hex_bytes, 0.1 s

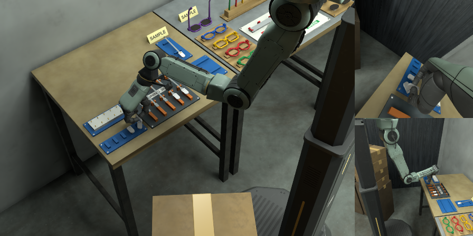R -214 1290 1127, 2 100 2, -81 3 -59, 0, tips 22 42 128, 25 63 130, 8 54 78, -13 51 69. Base. Camera 1324, -3 75 66, 100 5 0

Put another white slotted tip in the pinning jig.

7F16F0813800800800FFF8008008008008008008008007EC8007FD7F2800800800
